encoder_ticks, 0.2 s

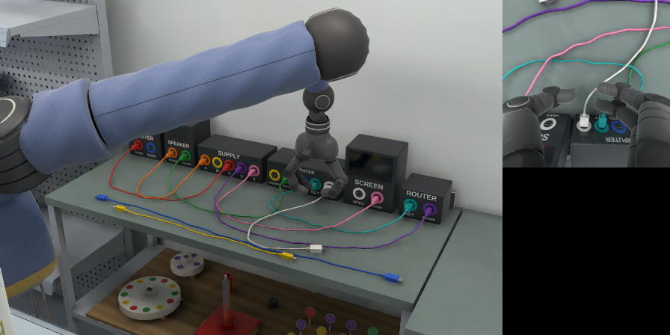R joints 113 43 -125 97 -69 13 39, 807 -351 66, 1 1 -100, -21 98 1, 31, tips 0 -27 158, 15 26 160, -15 26 160. Torso joints 675. Base. Camera -396 -1181 824, 68 60 -42, 65 -76 -2
3329,2541,625,3149,1268,2201,2495,31,0,-27,158,15,26,160,-15,26,160,675,0,0,2048

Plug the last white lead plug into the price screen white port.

3340,2566,634,3175,1250,2197,2561,31,0,-27,158,15,26,159,-15,26,160,675,0,0,2048
